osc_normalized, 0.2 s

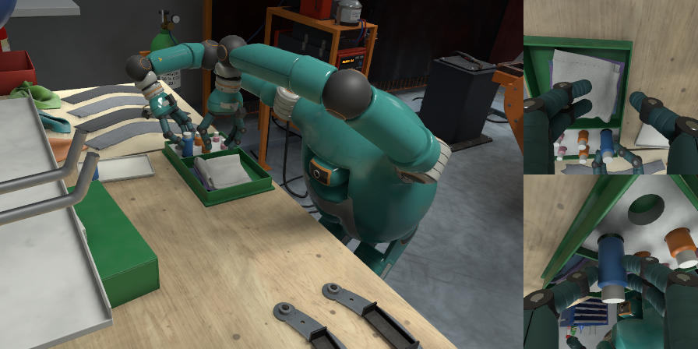R 418 -322 78, -32 50 -80, -85 -53 1, 24, tips 0 -20 145, 12 19 146, -12 23 147. L 427 -127 154, 8 -7 -99, 99 -12 9, 39, tips 0 29 145, 12 -28 146, -12 -28 146. Base. Camera 978 697 654, -56 -66 -51, -79 61 7

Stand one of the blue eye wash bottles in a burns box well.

[0.000, 0.000, -0.018, 0.000, 0.000, 0.000, 0.85, 0.000, 0.000, 0.000, 0.000, 0.000, 0.000, 0.000, 0.000, 0.000, 0.000, 0.000, 0.000, 0.000, 0.000, 0.000, 0.38, 0.000, 0.000, 0.000, 0.000, 0.000, 0.000, 0.000, 0.000, 0.000, 0.000, 0.000, 0.000]
